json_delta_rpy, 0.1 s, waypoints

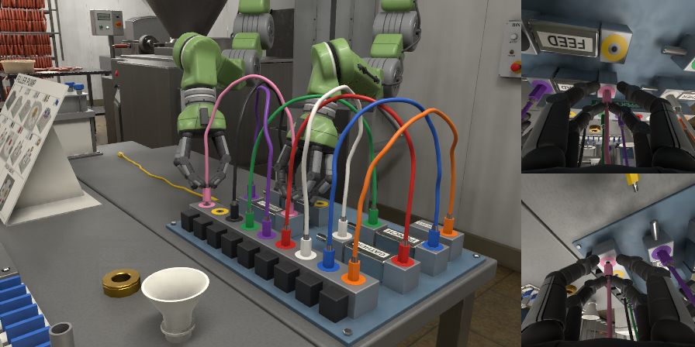R 606 -103 89, 30 19 -93, -57 82 -2, 23, tips 18 -19 147, 18 19 147, -18 10 146, -18 -9 146. L 594 79 79, 34 -14 -93, 43 90 2, 23, tips 18 20 147, 18 -19 147, -18 -11 146, -18 8 146. Base. Camera 1356 279 355, -90 -32 -29, -34 94 0

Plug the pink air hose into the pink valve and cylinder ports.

{"right": {"position": {"x": 0.3, "y": 0.6, "z": -4.3}, "rotation": {"roll": 0.0, "pitch": 0.7, "yaw": 0.0}, "thumb": {"thumb_x": 0.0, "thumb_y": -0.1, "thumb_z": 0.0}, "index": {"index_x": 0.0, "index_y": -0.4, "index_z": -0.5}, "middle": {"middle_x": 0.0, "middle_y": -52.7, "middle_z": -51.8}, "ring": {"ring_x": 0.0, "ring_y": 52.8, "ring_z": -51.8}}, "left": {"position": {"x": -3.4, "y": 0.9, "z": -15.4}, "rotation": {"roll": 0.4, "pitch": 1.6, "yaw": 0.3}, "thumb": {"thumb_x": 0.0, "thumb_y": 0.4, "thumb_z": 0.1}, "index": {"index_x": 0.0, "index_y": -0.1, "index_z": 0.0}, "middle": {"middle_x": 0.0, "middle_y": 52.9, "middle_z": -50.2}, "ring": {"ring_x": 0.0, "ring_y": -52.0, "ring_z": -52.8}}, "base": {"forward": -0.5, "left": -0.4, "turn_left": 0.0}}
